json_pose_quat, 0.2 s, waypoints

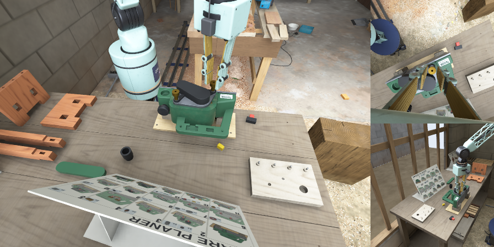R 537 -509 208, 0 0 -100, 84 -55 0, 33. Camera 535 -1018 582, -13 62 -77, 99 16 -4
{"arm": {"position": [0.537, -0.509, 0.208], "rotation": [0.001, 0.880, 0.475, 0.001], "gripper": 0.033}}

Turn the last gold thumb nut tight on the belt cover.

{"arm": {"position": [0.537, -0.509, 0.209], "rotation": [0.001, 0.776, 0.631, 0.001]}}
